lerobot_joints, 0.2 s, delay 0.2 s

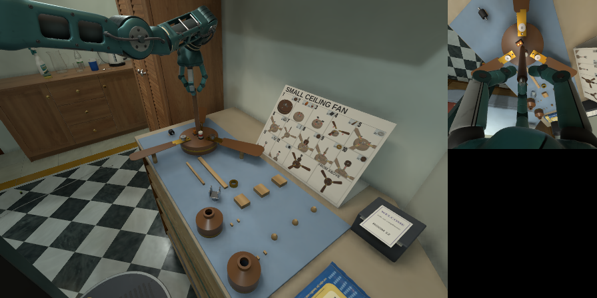R joints -18 68 33 41 -105 89, 610 243 277, 0 0 -100, 48 -88 0, 26, tips 0 -21 152, 18 11 152, -18 11 152. Torso joints 804. Base. Camera 277 -506 566, 43 69 -58, 84 -54 -2
{"j1.pos": -17.8, "j2.pos": 68.0, "j3.pos": 32.8, "j4.pos": 41.0, "j5.pos": -105.4, "j6.pos": 88.9, "grip.pos": 17, "thumb_x.pos": 0.0, "thumb_y.pos": -21.1, "thumb_z.pos": 152.4, "index_x.pos": 18.4, "index_y.pos": 10.6, "index_z.pos": 152.0, "middle_x.pos": -18.4, "middle_y.pos": 10.6, "middle_z.pos": 152.4, "t1.pos": 803.9, "forward.pos": 0.0, "left.pos": 0.0, "turn_left.pos": 0.0}

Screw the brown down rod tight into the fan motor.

{"j1.pos": -17.7, "j2.pos": 66.6, "j3.pos": 36.0, "j4.pos": 41.3, "j5.pos": -104.8, "j6.pos": 92.2, "grip.pos": 8, "thumb_x.pos": 0.0, "thumb_y.pos": -13.8, "thumb_z.pos": 152.4, "index_x.pos": 13.3, "index_y.pos": 8.0, "index_z.pos": 152.1, "middle_x.pos": -11.7, "middle_y.pos": 7.1, "middle_z.pos": 152.5, "t1.pos": 803.9, "forward.pos": 0.0, "left.pos": 0.0, "turn_left.pos": 0.0}
